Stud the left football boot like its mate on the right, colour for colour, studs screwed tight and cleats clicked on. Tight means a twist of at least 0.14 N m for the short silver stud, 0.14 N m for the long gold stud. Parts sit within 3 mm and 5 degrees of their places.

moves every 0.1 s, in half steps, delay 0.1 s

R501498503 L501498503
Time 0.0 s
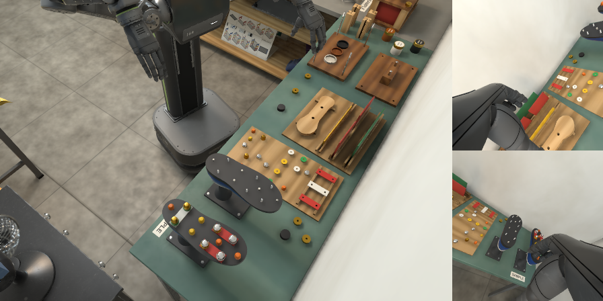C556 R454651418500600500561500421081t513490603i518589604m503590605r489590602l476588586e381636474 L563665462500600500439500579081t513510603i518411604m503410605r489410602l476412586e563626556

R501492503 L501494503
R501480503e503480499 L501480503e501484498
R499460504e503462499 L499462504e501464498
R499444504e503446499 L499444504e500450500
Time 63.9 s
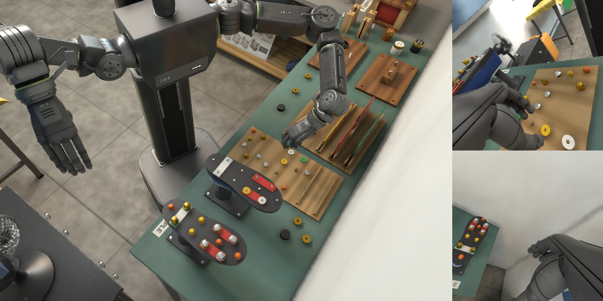C556 R429635339500600500553500415081t513490603i518589604m503590605r489590602l476588586e362621402 L561729410500600500594500533031t512483605i520439606m505439605r491467556l482467550e581667486

L515556524
L509550516
L504534507
hold
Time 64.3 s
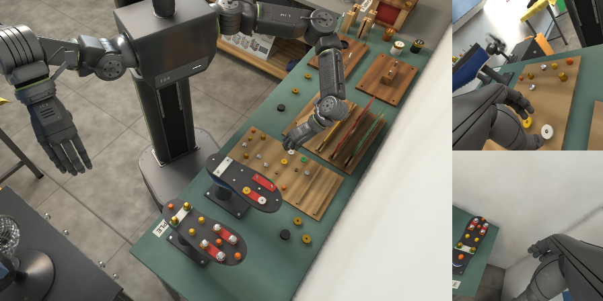C556 R429635339500600500553500415081t513490603i518589604m503590605r489590602l476588586e362621402 L563738414500600500595500531031t512483605i520439606m505439605r491467556l482467550e581671488

L500506503
hold
hold
L498498501
hold
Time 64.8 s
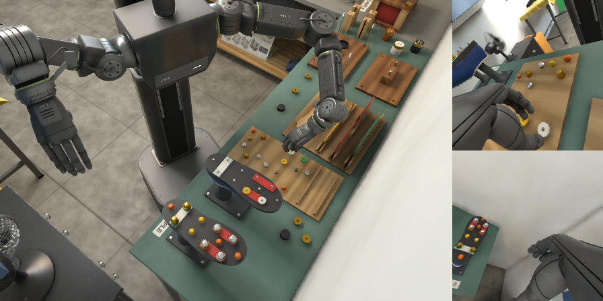C556 R429635339500600500553500415081t513490603i518589604m503590605r489590602l476588586e362621402 L564740414500600500595500531031t512483605i520439606m505439605r491467556l482467550e580672488

hold
L497498500
L496498498
hold
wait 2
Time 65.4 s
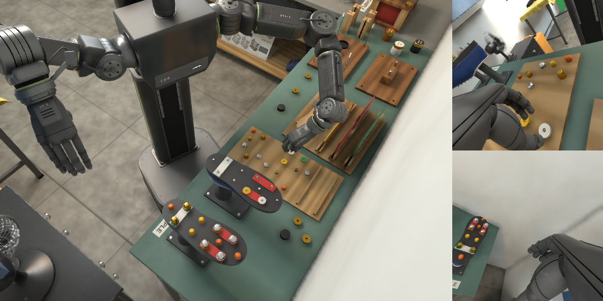C556 R429635339500600500553500415081t513490603i518589604m503590605r489590602l476588586e362621402 L563740414500600500595500531031t512483605i520439606m505439605r491467556l482467550e580672487

hold
L500514503
L500530503
L500536503
L498534501e498508486
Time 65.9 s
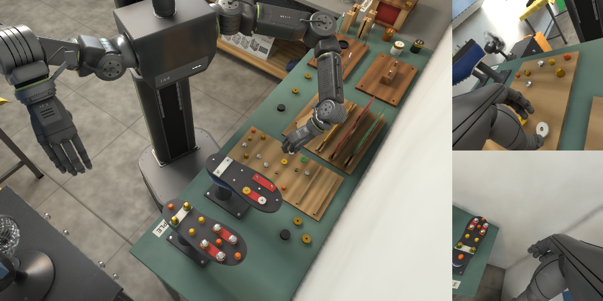C556 R429635339500600500553500415081t513490603i518589604m503590605r489590602l476588586e362621402 L563743414500600500595500531031t512483605i520439606m505439605r491467556l482467550e580673487

L500528500
L498524501
L498516501
L500508503
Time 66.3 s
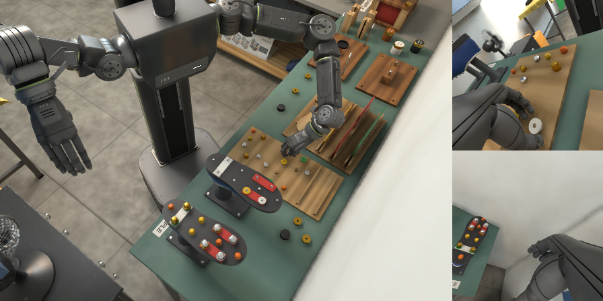C556 R429635339500600500553500415081t513490603i518589604m503590605r489590602l476588586e362621402 L563748414500600500595500531031t512483605i520439606m505439605r491467556l482467550e580674485

hold
Lt500495500i500504500m500503500
Lt500492500i500506500m500505500
Li500506500m500505500
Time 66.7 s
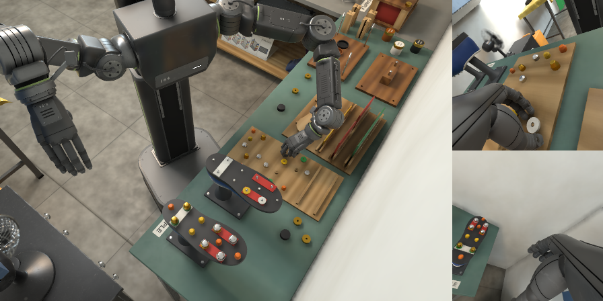C556 R429635339500600500553500415081t513490603i518589604m503590605r489590602l476588586e362621402 L563748414500600500595500531027t512480605i520441606m505440605r491467556l482467550e580674485

Lt500494500i500507500m500505500
Lt500498500i500506500m500505500
Lt500499499m500505499
Li500501499m500506500
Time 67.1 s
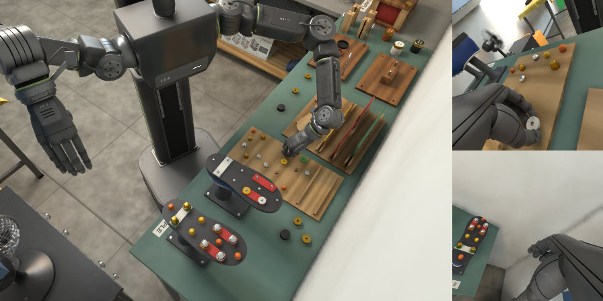C556 R429635339500600500553500415081t513490603i518589604m503590605r489590602l476588586e362621402 L563748414500600500595500531017t512476605i520447606m505447606r491467556l482467550e580674485

Lt501493499i499504499m500501500
Lt501491498i499504499m500500499r500499498l501500499
Lr500500498l501500498
Lm500502499r500500498
